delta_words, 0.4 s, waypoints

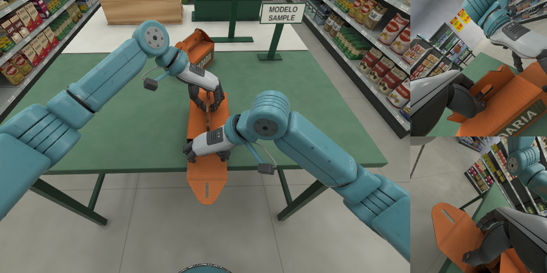R 8 434 258, 0 98 21, -100 0 1, 65, tips 15 7 125, 21 87 126, 4 86 125. L 7 376 393, 11 99 0, -99 11 2, 7, tips 15 -39 122, 19 -61 125, 4 -62 125. Base. Head 0 53. Camera 466, 0 79 61, 100 0 0

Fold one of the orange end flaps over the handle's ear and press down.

R right 4 up 8 near 9 tipnear 1 cw 1 tipleft 5 close 7t500503500i500496500m500495500 L left 3 down 4 tipaway 0 open 6t500508502i502500500m500502500 B500500500 E499500
